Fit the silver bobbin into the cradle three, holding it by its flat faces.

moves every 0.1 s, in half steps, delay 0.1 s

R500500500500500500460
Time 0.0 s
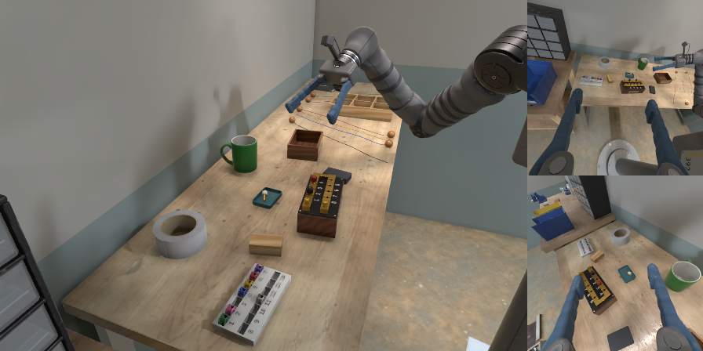C529 R529579466440556443433504574124e627602510 L590532350430555546552495585124e645548255

R496498494500500500460
R489496484500500500460
R473492461
R454486436500502500460
R439480414502502500460
R427478400502502500465
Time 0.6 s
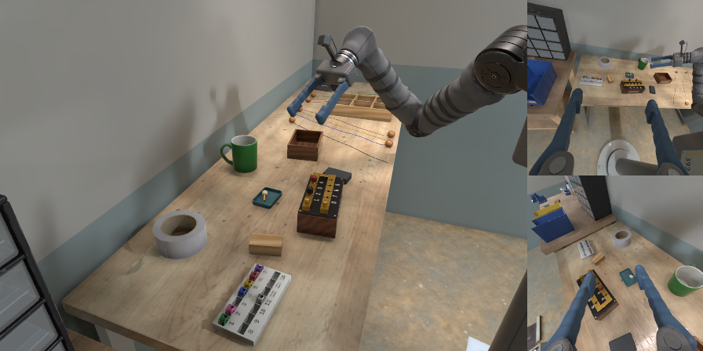C529 R526578461440556443433504575077e622601510 L590532350430555546552495585124e645548255

R424480389e390466498
R424482383502502500500e386460494
R426486380502500498500
R428490378504498498500
R434498376504496498500
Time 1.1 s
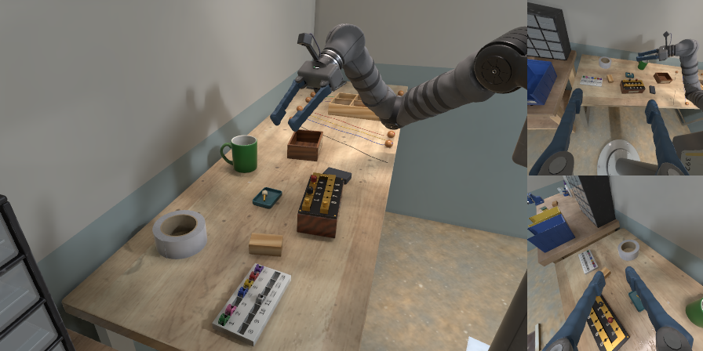C529 R509574436440558444434504575042e595590510 L590532350430555546552495585124e645547255

R438506372506494496500e393434477
R448518372508492496500e395440465
R458530371510490494500e400454451
R474548375512486492500e410478437
R490564378514480490500
